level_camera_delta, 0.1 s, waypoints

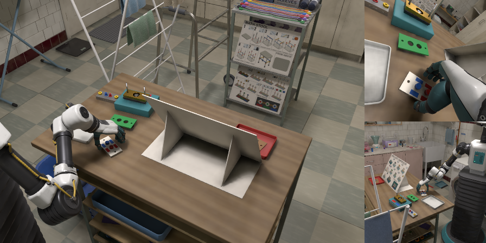R -294 967 1005, -1 100 0, 77 1 64, 66, tips 15 7 125, 21 87 125, 4 88 125, -13 88 122, -28 90 109. Base. Camera 993, 0 65 76, 100 1 0

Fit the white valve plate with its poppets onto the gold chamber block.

R500511499500500500501t500499500i500500500m500500500r500500500l500500500 B500500500
